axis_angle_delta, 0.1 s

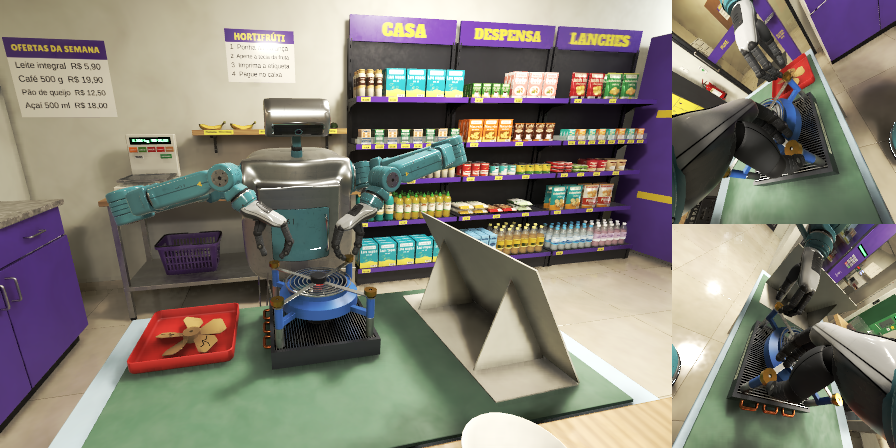R 425 -102 975, 0 0 -100, 34 94 0, 34, tips 15 22 124, 23 72 126, 6 72 125. L 429 99 955, 0 0 -100, -35 94 0, 33, tips 21 -23 124, 24 -71 126, 6 -71 125. Base. Camera 1263 -117 1291, -94 20 -28, 21 98 -1

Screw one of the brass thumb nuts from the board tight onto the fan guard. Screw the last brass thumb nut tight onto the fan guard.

right position: 0.0 0.0 -0.7; rotation: 0.00 0.00 1.00 8.5; gripper: 3.6; thumb: 0.0 -0.1 0.0; index: 0.0 0.0 0.0; middle: 0.0 0.0 0.0
left position: -0.1 0.4 2.9; rotation: 0.00 0.00 1.00 1.5; gripper: 4.2; thumb: -0.4 0.6 0.1; index: 0.0 -0.4 0.0; middle: 0.0 -0.4 0.0
base: 0.0 0.0 0.0
